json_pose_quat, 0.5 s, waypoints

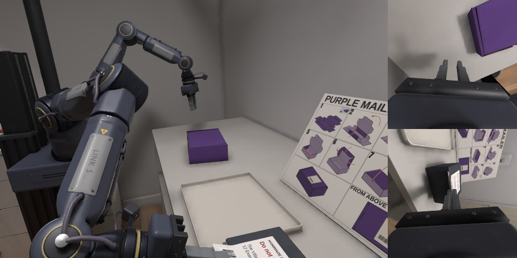R 422 -694 88, 93 3 -36, 36 1 93, 0. L 538 190 165, 9 -2 -100, -54 -84 -3, 22. Base. Camera 355 -976 387, 14 95 -28, 98 -17 -8
{"right": {"position": [0.422, -0.694, 0.088], "rotation": [0.394, 0.572, 0.593, 0.407], "gripper": 0.000}, "left": {"position": [0.538, 0.190, 0.165], "rotation": [0.005, -0.958, 0.284, -0.044], "gripper": 0.022}, "base": [0.000, 0.000, 0.000]}

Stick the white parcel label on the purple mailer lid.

{"right": {"position": [0.433, -0.694, 0.158], "rotation": [0.353, 0.597, 0.619, 0.370]}, "left": {"position": [0.537, 0.190, 0.166]}}
